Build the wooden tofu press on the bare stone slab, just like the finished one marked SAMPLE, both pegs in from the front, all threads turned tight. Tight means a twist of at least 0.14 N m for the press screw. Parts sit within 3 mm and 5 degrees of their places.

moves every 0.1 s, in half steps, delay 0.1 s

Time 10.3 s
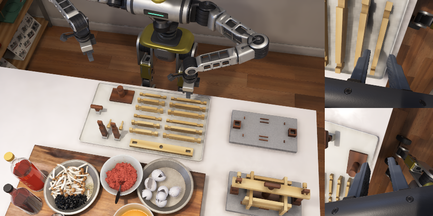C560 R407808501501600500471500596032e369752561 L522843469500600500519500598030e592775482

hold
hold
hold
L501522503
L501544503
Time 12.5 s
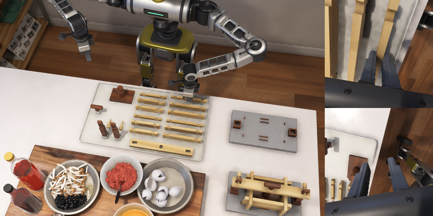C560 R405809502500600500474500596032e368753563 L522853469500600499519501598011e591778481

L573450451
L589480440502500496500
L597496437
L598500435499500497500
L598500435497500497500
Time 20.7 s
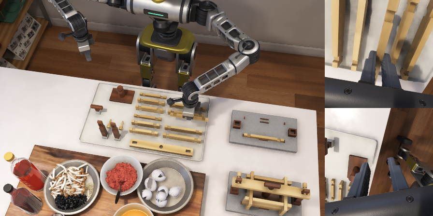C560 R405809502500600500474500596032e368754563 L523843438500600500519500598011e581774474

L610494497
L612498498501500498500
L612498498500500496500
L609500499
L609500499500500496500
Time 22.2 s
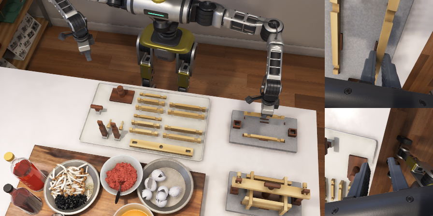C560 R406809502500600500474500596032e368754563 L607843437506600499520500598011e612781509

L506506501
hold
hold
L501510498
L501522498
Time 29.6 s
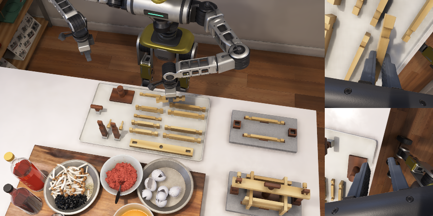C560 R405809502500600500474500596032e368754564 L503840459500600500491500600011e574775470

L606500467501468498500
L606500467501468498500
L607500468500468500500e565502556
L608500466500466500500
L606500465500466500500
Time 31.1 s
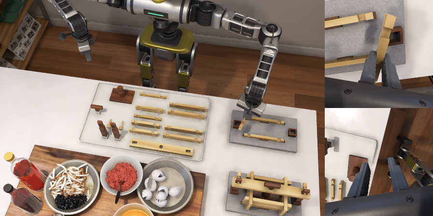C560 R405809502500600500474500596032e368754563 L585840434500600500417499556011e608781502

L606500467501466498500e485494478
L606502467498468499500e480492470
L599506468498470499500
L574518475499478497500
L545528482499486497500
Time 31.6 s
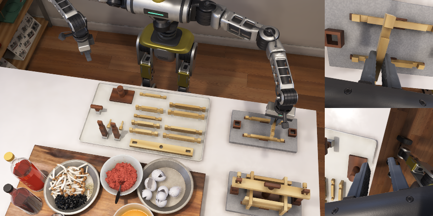C560 R406809502500600500474500596032e368753563 L616840425499600501403499525011e604780495

L521522492
hold
hold
hold
L499512497
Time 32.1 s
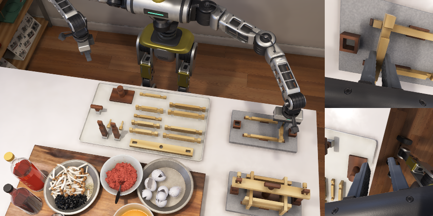C560 R405809502500600500474500596032e368753563 L623844423500600500402500519011e601781491

L499524497
L499528497
L498524499
L500522500
L500520500
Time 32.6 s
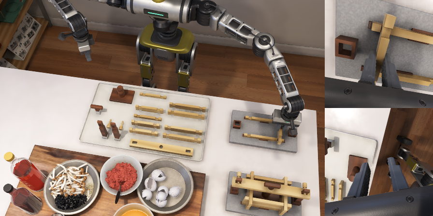C560 R405809502500600500474500596032e368753563 L622850422500600500402500520011e600783490

hold
hold
L500502500500500500517
hold
hold
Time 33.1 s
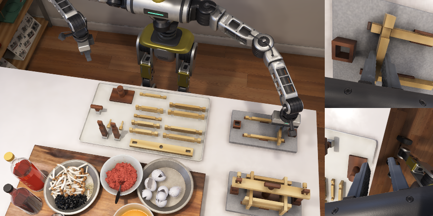C560 R405809502500600500474500596032e368753563 L622852422500600500402500519016e600784490

hold
L500496500
L500472500
L493446501
L466438507500510500503
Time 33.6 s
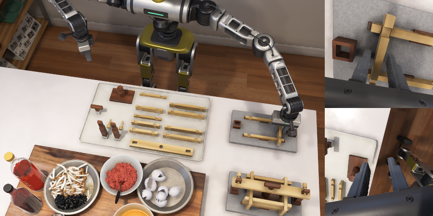C560 R406809502500600500474500596032e368753563 L622850422500600500402500520028e600783490

L435448515500520500500
L411470520500528500500
L400492524502530501500
L393502526502532501500
L391504525502532501500
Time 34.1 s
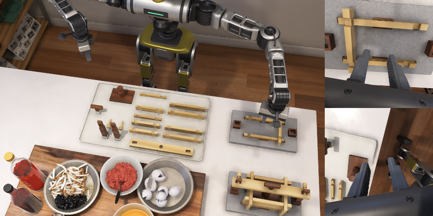C560 R405809502500600500474500596032e368753563 L605839426500600500407500537031e606780498

L391504525502532501500
L393504526502532501500
Re502500501 L391504525499534502500e492492488
L391504525499534502500
L391502525501532503500
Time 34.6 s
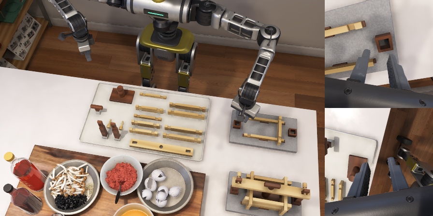C560 R405809502500600500474500596032e368753563 L576840433501600500422501563031e606780498

L393502526502532501500
L393502526502532501500
L393502526500532500500
L393502526500532500500e459492454
L394502524501532503500e452490451
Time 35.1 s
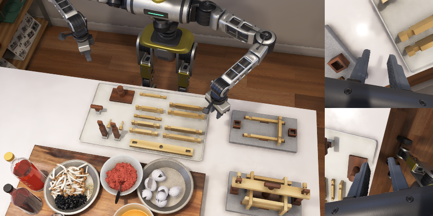C560 R405809502500600500474500596032e368753564 L548841440501600500444500583031e599778489

L392502523501532503500e447488451
L391504525500532500500
L393502526500534500500
L394502524500534500500
L394502524499532502500
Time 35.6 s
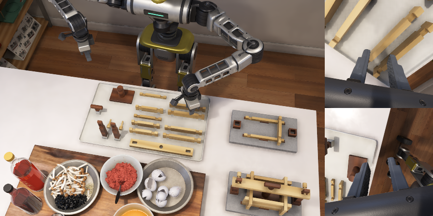C560 R405809502500600500474500596032e368754564 L519841446501600500472500596031e584776476

L393502526501532503500
L393502526502532501500
L394502524500532500500e406498470
L394508524499532502500e401498477
L401512523499530502500
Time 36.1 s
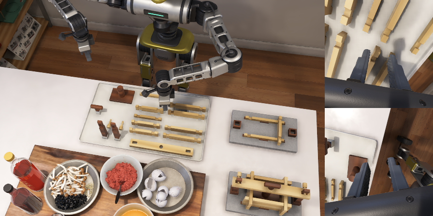C560 R405809502500600500474500596032e368754564 L491842453501600500501500600031e561776465

L425524518500522500500
L454528511499514502500
L481522505
L493506501499502502500
L500500500
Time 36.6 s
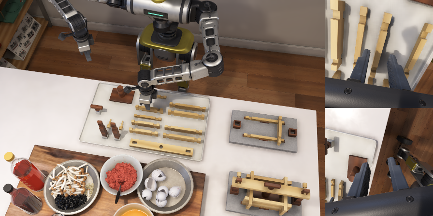C560 R405809502500600500474500596032e368754564 L474847457500600500519500598031e544779463

hold
hold
L500500500
L500510500
L500530500
L500544500
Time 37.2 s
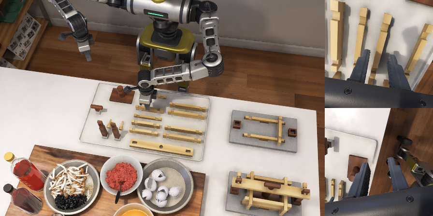C560 R405809502500600500474500596032e368754564 L474848457500600500519500598031e544779463

L500544500
L500532500
L500516500
hold
hold
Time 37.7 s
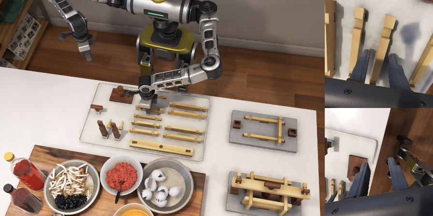C560 R405809502500600500474500596032e368754564 L474857457500600500519500598031e543784463

L500498500500500500469
hold
hold
L500500500
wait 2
L500470500
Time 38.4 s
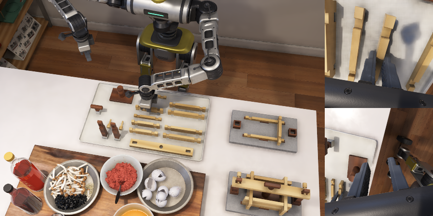C560 R405809502500600500474500596032e368754564 L474857457500600500519500598011e543784463

L505438498500498500500
L525420493500490500500
L553424488501480498500
L578448481501470498500
L593478477500464500500
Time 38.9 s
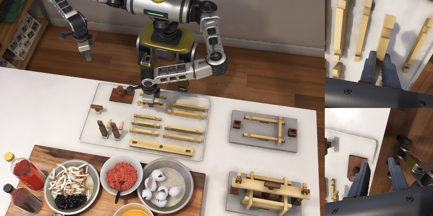C560 R405809502500600500474500596032e368754564 L479842456500600500512500599011e550777464

L600496476500462500500
L602498476500460500500e586494528
L602498476501460498500
L600498476501462498500
L601498474500462500500
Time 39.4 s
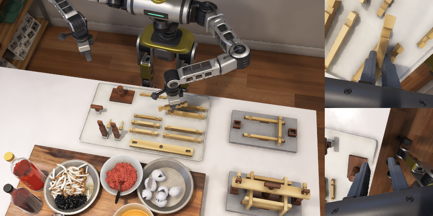C560 R405809502500600500474500596032e368754564 L505839449500600500477500597011e574775470

L602498475500460500500
L602498476500460500500
L600498476501462498500e555500543
L600498476501462498500
L600498476500462500500
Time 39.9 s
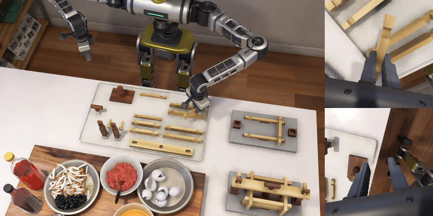C560 R406809502500600500474500596032e368754564 L532838443500600500444500583011e592776482

L602498476500460500500
L602496475500460500500
L601498474501462498500
L600498476499462497500
L600498476498462499500
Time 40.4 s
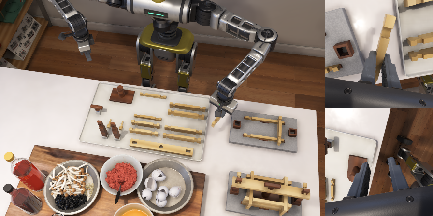C560 R406809502500600500474500596032e368753564 L559838436499600500418499558011e603778493

L600498476500460500500
L600504476500460500500
L595512478501464498500
L568528484499474497500
L537538490498486499500
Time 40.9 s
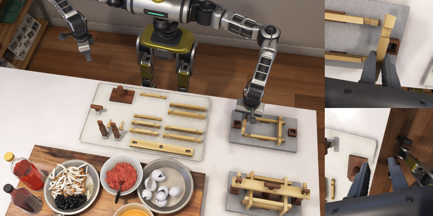C560 R405809502500600500474500596032e368753564 L585839430499600501403499525011e606780499

L515528496
L503510499
hold
hold
L500512500
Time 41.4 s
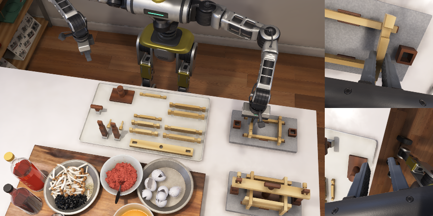C560 R405809502500600500474500596032e368753564 L590844429500600500402500519011e606781499

L499524502
L499528502
L500526500
L500522500
L500518500
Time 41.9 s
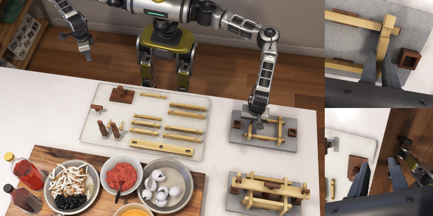C560 R405809502500600500474500596032e368753564 L590849429500600500402500519011e606781498

L500512500
hold
hold
L500502500500500500517
hold
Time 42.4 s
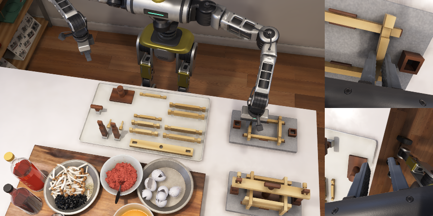C560 R405809502500600500474500596032e368753563 L590852429500600500402500519011e606782498

hold
hold
L500494500
L500470500
L496446500500502500500
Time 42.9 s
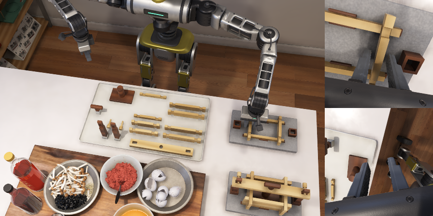C560 R405809502500600500474500596032e368753564 L590851429500600500402500519028e606782498

L479440508500512500503
L461450516500524500500
L449472522501532498500
L444492524501536498500
L441504527502538501500
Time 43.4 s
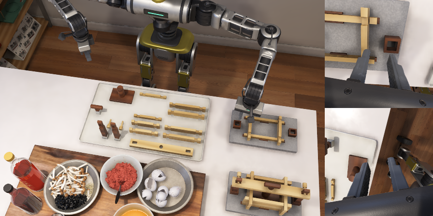C560 R405809502500600500474500596032e368753563 L581839432501600499407501537031e607780500

Re502500501 L441504527502538501500e499494497
L441502525500538500500e496492494
L440502524499538502500
L441504525502538501500
L441504525502538501500
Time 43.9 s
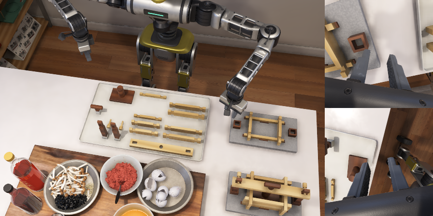C560 R405809502500600500474500596032e368753564 L566840439500600500426501567031e606779499

L441502525500538500500
L441502525499538502500
L441502525500538500500
L441504527502538501500
L441504527502538501500
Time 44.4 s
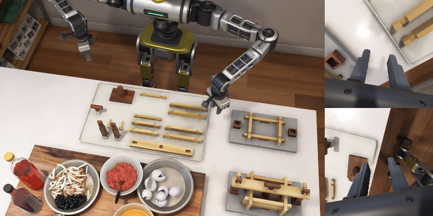C560 R406809502500600500474500596032e368753564 L550841446501600500454501589031e604779495

L441502525500538500500e477492473
Re498508499 L441502525500538500500e478490471
L441502525500536500500e477494473
L441502525502536501500e473494471
L441502525502538501500
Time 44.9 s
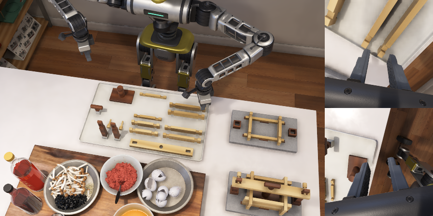C560 R405809502500600500474500596032e368754563 L534842452501600500487500599031e598778487

L441506525500538500500
L444512524499536502500
L455524518499528502500
L471530511500518500500
L486522507502508501500
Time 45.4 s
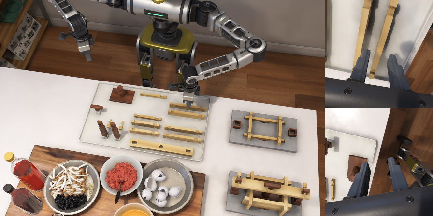C560 R405809502500600500474500596032e368754564 L521845458500600500517500599031e589777479

hold
hold
hold
L501522498
L501542498
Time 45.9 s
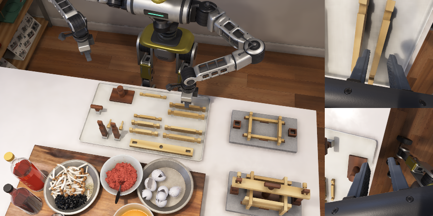C560 R405809502500600500474500596032e368754564 L520847459500600500519500598031e588778478

L500546500
L500538500
L500522500
hold
L500500500
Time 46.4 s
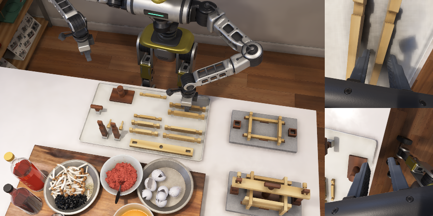C560 R405809502500600500474500596032e368754564 L520857458500600500519500598031e587782477

L500500500498500499469
hold
hold
hold
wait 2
L500470500
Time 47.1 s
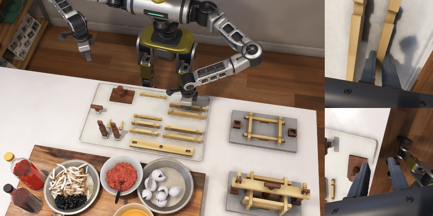C560 R405809502500600500474500596032e368754564 L520857458500600500519500598011e587782477

L505440498
L524420489
L547424477
L573448462e545482541
L590476452e543494542
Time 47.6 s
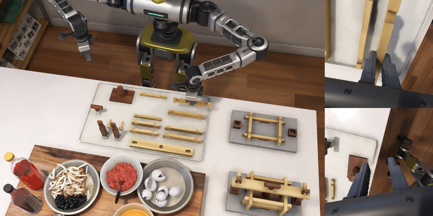C560 R405809502500600500474500596032e368754564 L527841455500600499519501598011e592778482

L599492447e542502544
L599496447
L601496448
L601496448
L599498447
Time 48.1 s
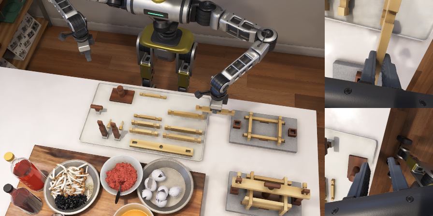C560 R405809502500600500474500596032e368754563 L553838441500600500519500598011e602778492

L599498447
L599496447
L599496447
L598496449
L598496449e486492483
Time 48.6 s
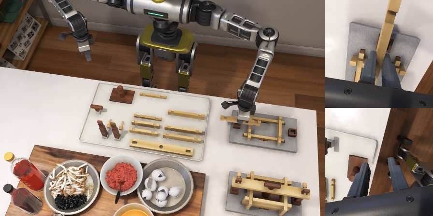C560 R405809502500600500474500596032e368754563 L579838427500600500519500598011e604779495

L599498447
L595500447
L572512459
L546520474
L523516486
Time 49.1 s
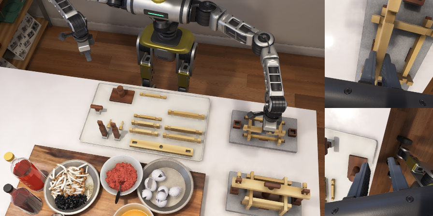C560 R406809502500600500474500596032e368754564 L602839415499600500519500598011e598779488

hold
hold
hold
L498512499
L497524501
